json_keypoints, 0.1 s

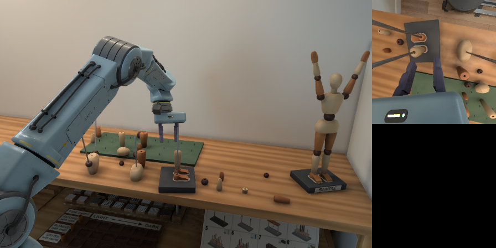R 610 -139 141, -42 -17 -89, -37 93 -1, 37. Camera -297 -430 541, 91 22 -34, 24 -97 2
{"arm": {"points": [660.0, -118.3, 247.6, 620.6, -165.5, 140.7, 599.4, -112.7, 140.4]}}

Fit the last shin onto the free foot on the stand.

{"arm": {"points": [670.2, -94.0, 260.0, 619.1, -128.7, 153.2, 612.9, -72.1, 153.0]}}
